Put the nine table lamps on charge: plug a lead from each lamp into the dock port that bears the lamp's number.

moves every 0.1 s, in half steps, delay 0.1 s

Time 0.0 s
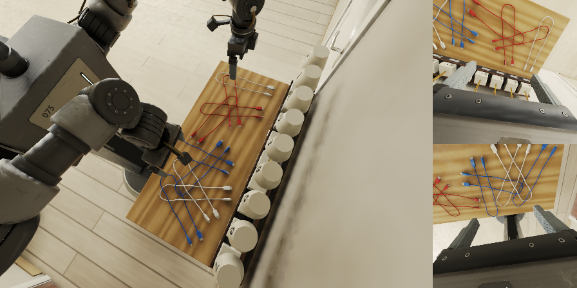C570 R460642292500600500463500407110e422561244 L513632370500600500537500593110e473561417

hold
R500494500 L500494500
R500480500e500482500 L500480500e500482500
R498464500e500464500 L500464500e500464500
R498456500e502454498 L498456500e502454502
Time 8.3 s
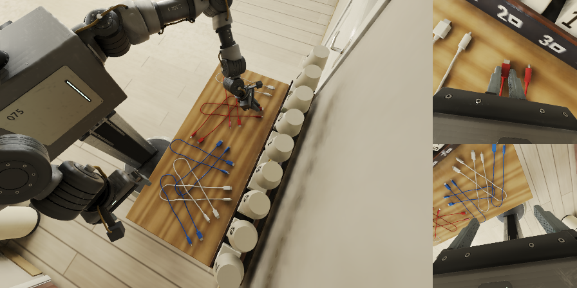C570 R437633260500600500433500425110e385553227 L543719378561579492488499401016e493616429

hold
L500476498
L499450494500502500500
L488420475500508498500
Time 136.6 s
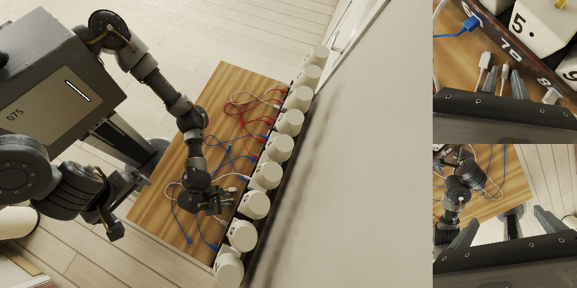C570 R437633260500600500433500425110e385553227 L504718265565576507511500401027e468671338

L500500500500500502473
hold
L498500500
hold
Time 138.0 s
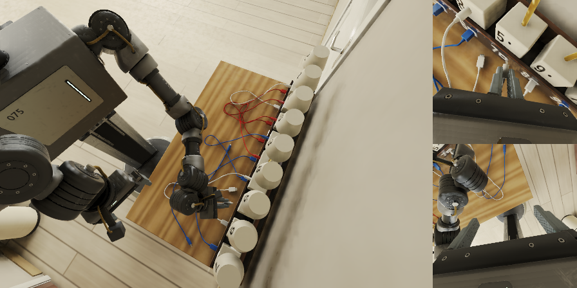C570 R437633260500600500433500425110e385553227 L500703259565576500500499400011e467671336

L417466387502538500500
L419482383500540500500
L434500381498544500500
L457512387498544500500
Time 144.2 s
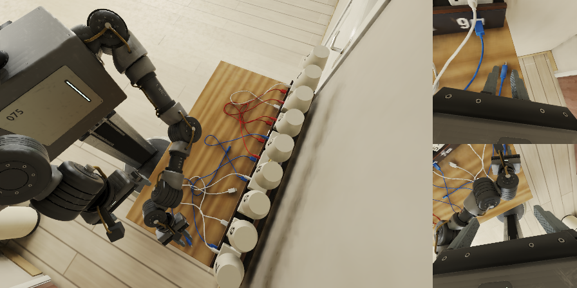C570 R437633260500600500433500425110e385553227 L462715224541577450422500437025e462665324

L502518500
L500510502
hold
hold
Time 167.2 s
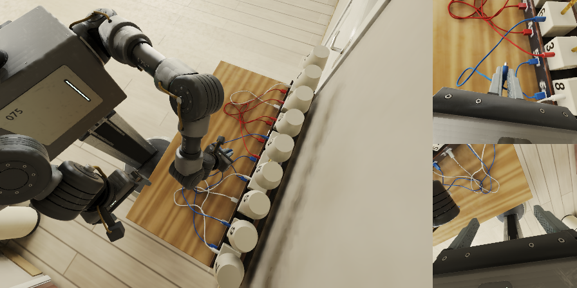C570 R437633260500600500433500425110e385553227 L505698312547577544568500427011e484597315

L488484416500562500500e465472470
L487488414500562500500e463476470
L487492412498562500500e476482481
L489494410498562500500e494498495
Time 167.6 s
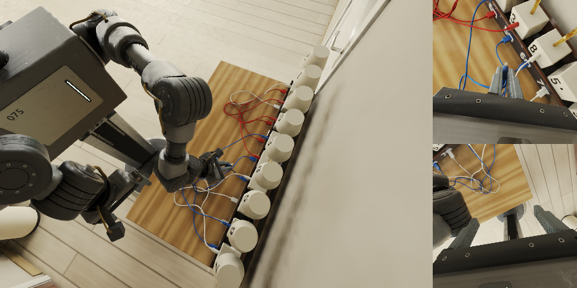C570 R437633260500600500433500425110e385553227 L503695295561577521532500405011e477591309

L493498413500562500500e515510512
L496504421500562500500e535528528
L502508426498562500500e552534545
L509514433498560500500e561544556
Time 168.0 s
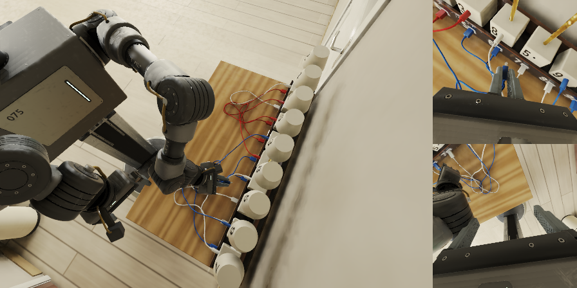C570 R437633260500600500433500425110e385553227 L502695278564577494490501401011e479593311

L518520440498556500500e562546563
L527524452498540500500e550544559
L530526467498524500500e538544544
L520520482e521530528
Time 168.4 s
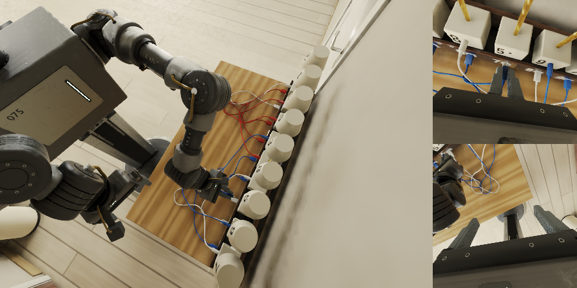C570 R437633260500600500433500425110e385553227 L505699267559576474458501409011e489601321

Re500502500 L509510495e511514513
hold
L498502504500500500500
L500496500
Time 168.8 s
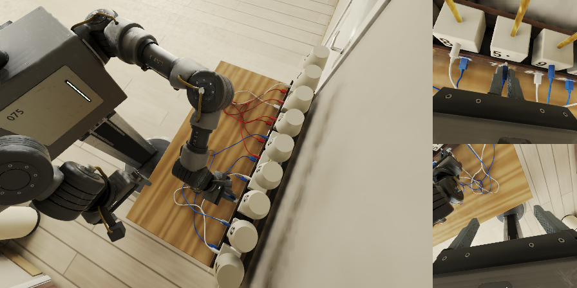C570 R437633260500600500433500425110e385553227 L507701266558576472456500410011e491605324

hold
hold
L500502500
L498502500
hold
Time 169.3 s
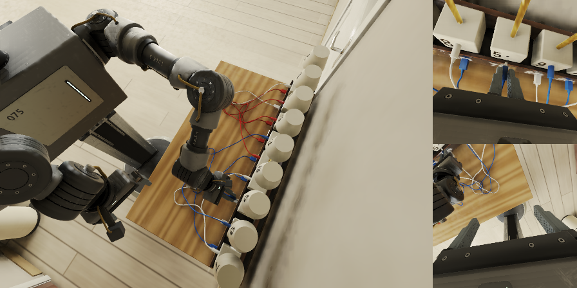C570 R437633260500600500433500425110e385553227 L507701266558576472456500410011e491605324

hold
hold
L502500500
L506500499500500502500e507504509
L508498497e507508513
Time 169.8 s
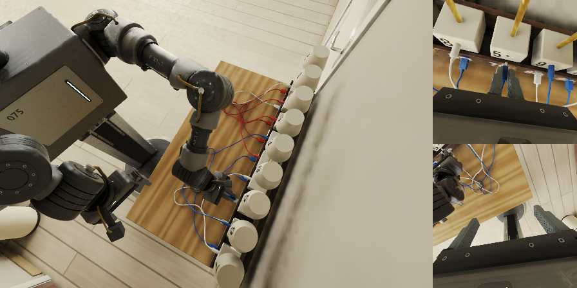C570 R437633260500600500433500425110e385553227 L507701266558576472456500410011e491605324

L511498495e509512513
L511500495e507514511
L511498495
L511500495
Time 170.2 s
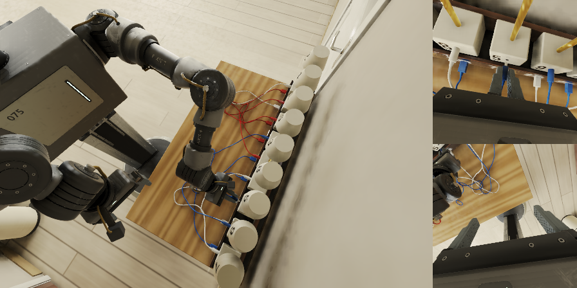C570 R437633260500600500433500425110e385553227 L509701265557577472456500410011e493607327

L509500495
L509500495
L511500495
L513500493
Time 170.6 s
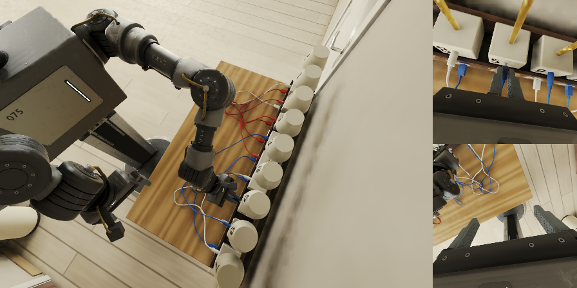C570 R437633260500600500433500425110e385553227 L511701264557577472456500410011e493608327

L515500493
L517500492
L519500492
L517500494
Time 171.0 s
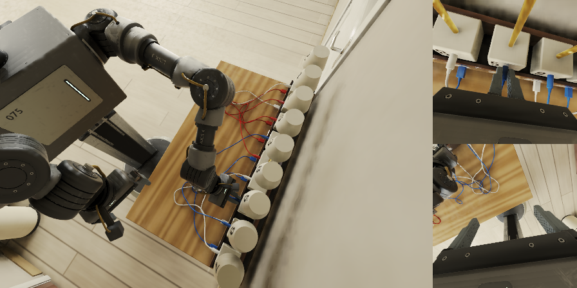C570 R436633260500600500433500425110e385553227 L513701263557577472456500410011e493608327

hold
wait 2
L506500497
L502500500498500498515
L502500500498500498511
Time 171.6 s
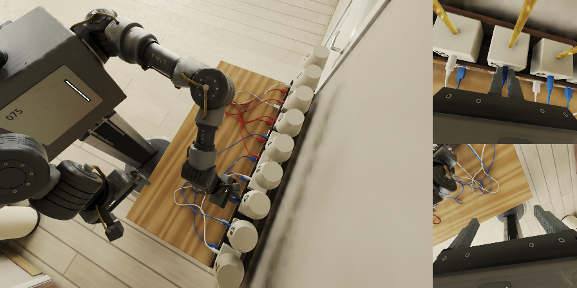C570 R436633260500600500433500425110e385553227 L513701263557577472456500410011e493608327

hold
L500500500
L496496502
L489486505
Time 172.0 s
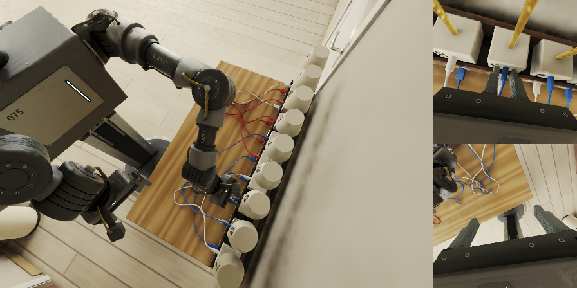C570 R437633260500600500433500425110e385553227 L513701263557577471456499410022e494608328

L481474510500500500505
L464458518502500502500
L447446527504500504525
L430446535507500511500e495450493
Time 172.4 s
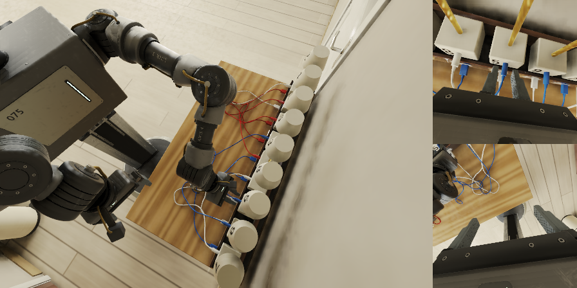C570 R437633260500600500433500425110e385553227 L509696265557577471456499410027e494605328

L418454540510498517535
L409464545512498523500e489442493
L405472547515500528539e487440493
L409478547515500528500e486442495
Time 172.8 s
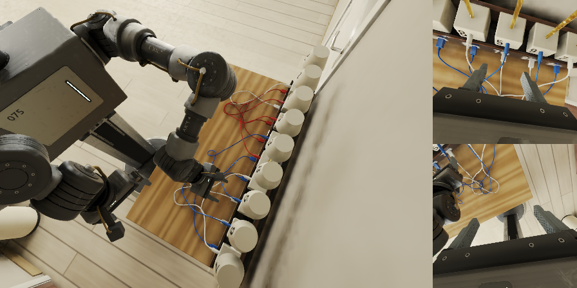C570 R437633260500600500433500425110e385553227 L494687272549584475456499410075e493595328

L415480544515500526520e484444494
L434484536512500521500e486456497
L453488523509500515500
L475496512
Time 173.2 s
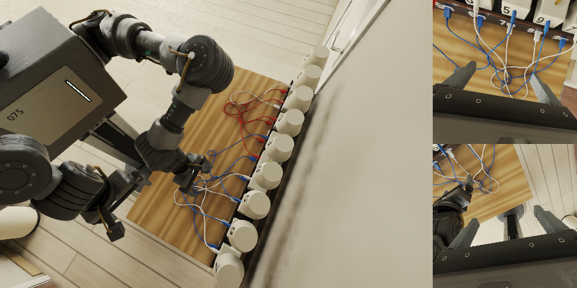C570 R437633260500600500433500425110e385553227 L478683281534592483456500410110e490584326

hold
L500500502502500502500
hold
hold
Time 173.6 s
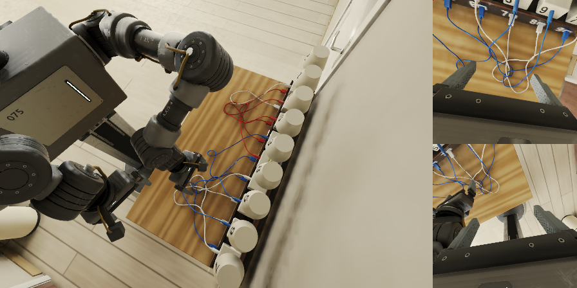C570 R437633260500600500433500425110e385553227 L475682282531594485456500410110e490583327

hold
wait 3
L500498500
hold
hold
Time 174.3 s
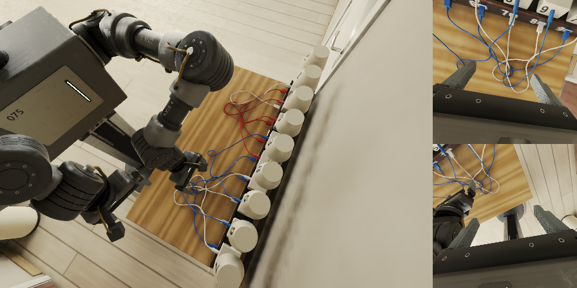C570 R437633260500600500433500425110e385553227 L475682282530594485456500410110e490583327

hold
hold
hold
hold
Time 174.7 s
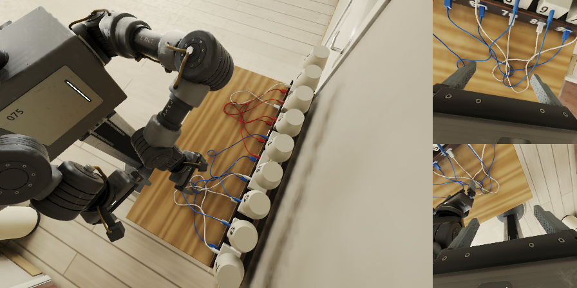C570 R437633260500600500433500425110e385553227 L475682282530594485456500410110e490583327

hold
hold
hold
hold
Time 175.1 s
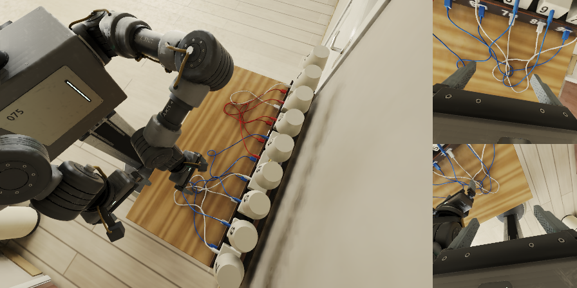C570 R437633260500600500433500425110e385553227 L475682282530594485456500410110e490583327

done
